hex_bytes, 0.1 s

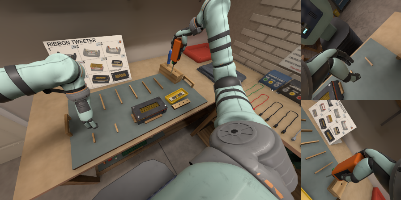R 158 230 541, 1 100 3, -69 -2 73, 36, tips 13 13 104, 17 62 105, 3 62 106. L -213 378 197, -13 97 21, -50 -24 83, 37, tips 13 -15 104, 18 -64 105, 3 -65 106. Base. Camera 515, 5 77 64, 100 -7 0

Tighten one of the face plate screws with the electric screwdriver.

9107AE8137F580079ABD480080080080080080080080080080080080080080080089D800800800800800800800800800800800800
